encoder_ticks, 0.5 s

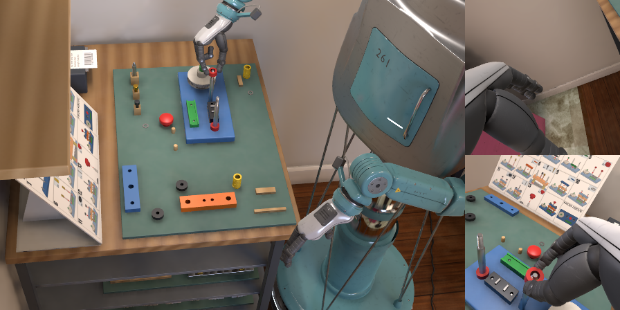R joints -41 35 35 113 73 -49 -1, 278 -439 930, 9 41 -91, 97 -23 0, 9, tips 16 29 125, 16 62 127, 7 44 67. L joints 0 6 -25 119 -12 -81 25, 390 124 921, 0 0 -100, -100 0 0, 96, tips 15 12 123, 21 -106 124, 4 -106 125. Torso joints 429. Base. Camera 1028 626 2105, -41 -51 -76, -83 55 8
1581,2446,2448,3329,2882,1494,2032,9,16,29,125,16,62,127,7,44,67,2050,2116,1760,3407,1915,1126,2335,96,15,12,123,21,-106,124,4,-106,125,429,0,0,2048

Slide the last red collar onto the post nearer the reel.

1616,2429,2392,3255,2886,1534,1966,0,16,36,123,17,55,124,7,44,67,2050,2116,1760,3407,1915,1126,2335,96,15,12,123,21,-106,124,4,-106,125,429,0,0,2048
